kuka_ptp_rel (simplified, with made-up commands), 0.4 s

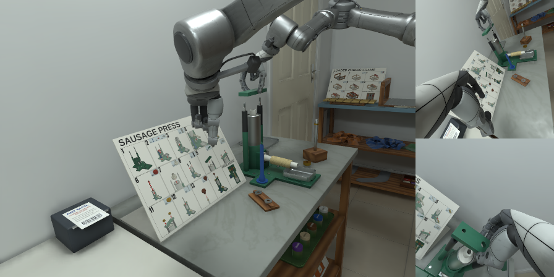R joints 103 44 -91 115 64 -74 99, 643 0 1067, 0 0 -100, 100 1 0, 35, tips 14 25 134, 26 76 135, 7 76 135, -11 46 60. L joints 74 115 -80 124 122 -42 -30, 471 467 1022, 0 0 -100, -71 70 0, 20, tips 16 -25 122, 17 -76 123, 7 -47 80, -11 -43 71. Torso joints 693. Base. Camera 108 899 1202, 63 -72 -30, -77 -64 -7

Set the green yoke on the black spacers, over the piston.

R: PTP_REL {A1 -0.23, A2 -1.01, A3 -0.79, A4 -0.53, A5 -0.41, A6 -0.10, A7 0.90}
R: GRIP(19.8)
L: PTP_REL {A1 0.10, A2 0.05, A3 0.06, A4 -0.14, A5 0.23, A6 -0.21, A7 -0.15}
L: GRIP(19.3)
SET_torso({t1 -1.4})
